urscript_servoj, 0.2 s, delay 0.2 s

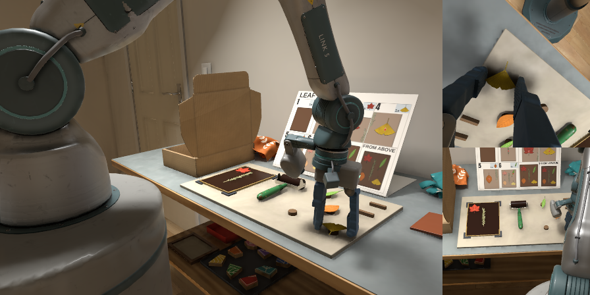R joints 34 49 109 12 26 -46, 455 -264 828, 0 10 -99, -2 99 10, 54. Torso joints 243. Base. Camera -199 -444 1176, 81 54 -25, 54 -84 -6
servoj([0.5988, 0.8481, 1.9007, 0.2014, 0.4542, -0.8020])
rq_move(103)
set_torso([0.243])
set_base([0.000, 0.000, 0.0000])

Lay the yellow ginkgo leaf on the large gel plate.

servoj([0.5991, 0.8204, 1.9078, 0.1956, 0.4751, -0.7952])
rq_move(105)
